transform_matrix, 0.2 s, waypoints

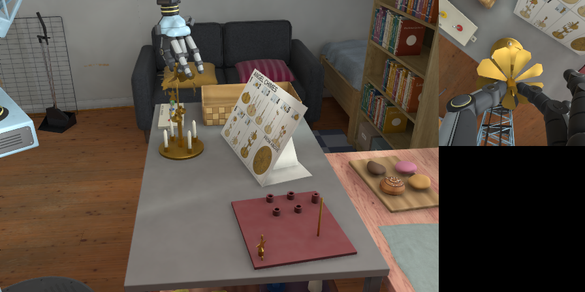R 701 -9 332, 0 -7 -100, 10 -99 6, 14, tips 0 -20 175, 30 96 176, 0 17 178, -30 105 172. Camera -62 -1254 798, 53 70 -48, 79 -61 -2
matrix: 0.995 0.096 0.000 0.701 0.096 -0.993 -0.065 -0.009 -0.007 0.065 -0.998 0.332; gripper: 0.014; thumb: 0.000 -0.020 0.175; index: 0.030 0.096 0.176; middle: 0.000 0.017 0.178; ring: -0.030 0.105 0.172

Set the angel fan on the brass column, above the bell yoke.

matrix: 0.996 0.095 0.003 0.703 0.095 -0.994 -0.061 -0.006 -0.003 0.061 -0.998 0.330; gripper: 0.000; thumb: 0.000 -0.015 0.173; middle: 0.000 0.009 0.175; ring: -0.030 0.108 0.170
